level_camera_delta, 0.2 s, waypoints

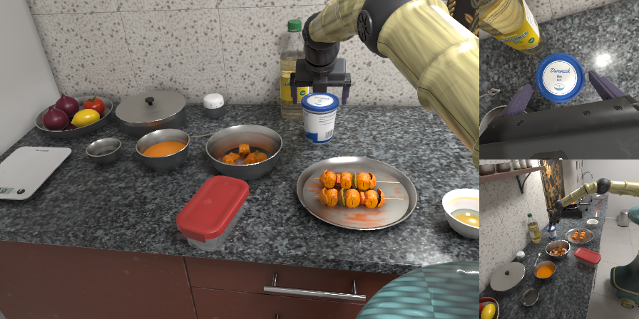R 166 460 925, 8 90 43, 99 0 -17, 110. Camera 583, -4 56 83, 100 8 0

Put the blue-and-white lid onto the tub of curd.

R500500500500500500500
